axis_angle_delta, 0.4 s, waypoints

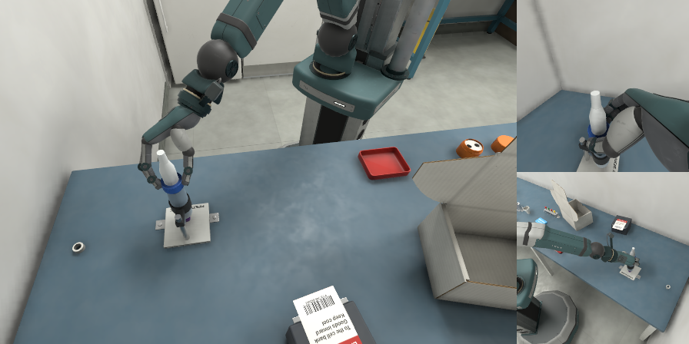R 737 58 157, 43 52 -73, 76 -65 -2, 33, tips 16 21 124, 21 68 125, 4 69 125. Base. Camera 865 390 576, -47 -41 -78, -66 75 0

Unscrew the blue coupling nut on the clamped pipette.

position: 0.2 0.3 0.1; rotation: -0.66 0.37 0.65 33.5; gripper: 1.6; thumb: 0.1 3.2 -1.0; index: -0.1 -2.0 -0.7; middle: 0.1 -1.2 -0.3
base: 0.0 0.0 0.0
